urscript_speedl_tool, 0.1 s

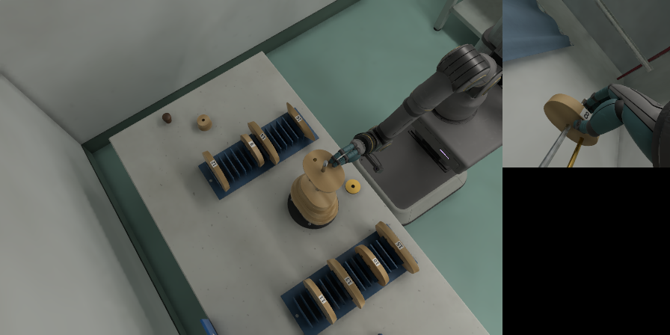R 158 985 382, -84 3 -54, -1 -100 -4, 15, tips 13 25 104, 18 53 105, 4 53 105. Base. Camera 1302, -6 93 36, 100 6 0

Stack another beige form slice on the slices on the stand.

speedl(in_tool([0.004, -0.126, 0.015, 0.35, 0.01, 0.06]), a=5)
rq_move(200)
set_thumb([-0.001, -0.022, 0.002])
set_index([0.001, 0.017, 0.000])
set_middle([0.000, 0.016, 0.001])
set_base([0.000, 0.000, 0.00])
